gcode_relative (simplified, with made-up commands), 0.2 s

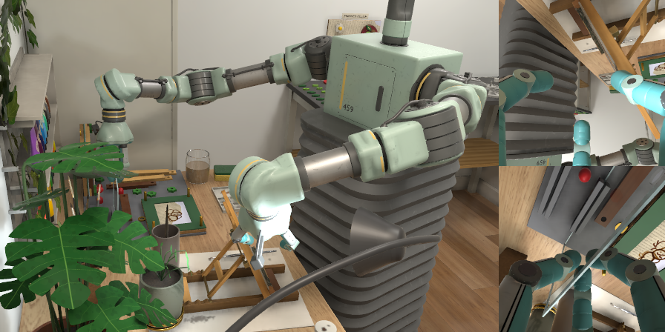R 603 -374 150, 8 17 -98, -95 32 -2, 6, tips 0 -9 148, 11 7 147, -9 6 148. L 506 156 235, -49 -45 -75, 87 -35 -36, 61, tips 0 39 147, 33 -19 146, -33 -19 146. Base. Camera 1058 807 763, -55 -72 -42, -81 58 6

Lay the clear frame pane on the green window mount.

T1 G91 G1 X-0.5 Y0.0 Z0.7 A0.0 B0.0 C0.0 S0.0
T1 M100 (thumb) 0.0 7.1 -3.5
T1 M100 (index) -8.1 -4.8 -3.7
T1 M100 (middle) 6.1 -2.6 -4.3
T2 G91 G1 X0.0 Y0.0 Z0.0 A0.0 B0.0 C0.0 S61.2
